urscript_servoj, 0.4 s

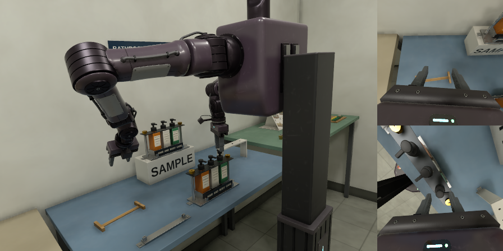R joints 97 35 -125 119 -60 -10 -72, 358 -137 208, 0 -1 -100, 88 -47 0, 44. L joints 85 80 -118 117 -19 -27 -81, 506 314 245, 64 -9 -77, -14 -99 0, 60. Torso joints 919. Base. Camera -396 737 589, 72 -65 -22, -68 -73 -7
servoj([1.6851, 0.6030, -2.1852, 2.0691, -1.0406, -0.1708, -1.2576]) # right
rq_move(153) # right
servoj([1.4853, 1.4018, -2.0657, 2.0367, -0.3296, -0.4767, -1.4151]) # left
rq_move(117) # left
set_torso([0.919])
set_base([0.000, 0.000, 0.0000])

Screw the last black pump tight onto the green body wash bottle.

servoj([1.6947, 0.5943, -2.2091, 2.0656, -1.0145, -0.1680, -2.1289]) # right
servoj([1.4865, 1.4026, -2.0653, 2.0372, -0.3319, -0.4761, -1.4144]) # left
set_base([0.000, 0.000, -0.0001])
